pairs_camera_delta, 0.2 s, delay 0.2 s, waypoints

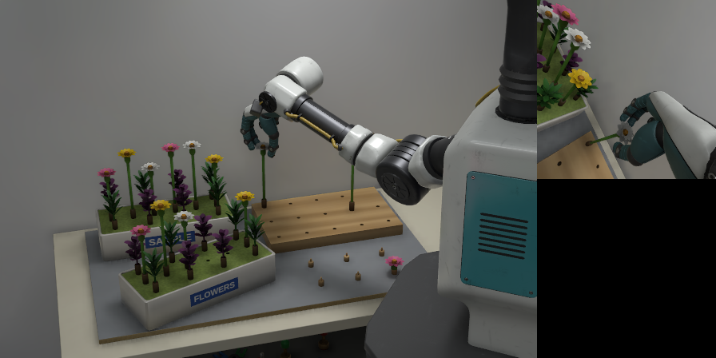R -13 -68 1898, 5 81 58, -70 -38 60, 34, tips 15 22 125, 24 71 125, 6 70 126, -10 40 67, -22 39 59. Base. Camera 989, -2 -89 -46

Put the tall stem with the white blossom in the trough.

position x=+0 y=+6 z=+4 grip=-8 thumb thumb_x=+0 thumb_y=+4 thumb_z=+0 index index_x=+0 index_y=-5 index_z=+0 middle middle_x=+0 middle_y=-4 middle_z=+0 ring ring_x=+0 ring_y=-1 ring_z=+0 little little_x=+0 little_y=+0 little_z=+0 | base forward=+0 left=+0 turn_left=+0.0
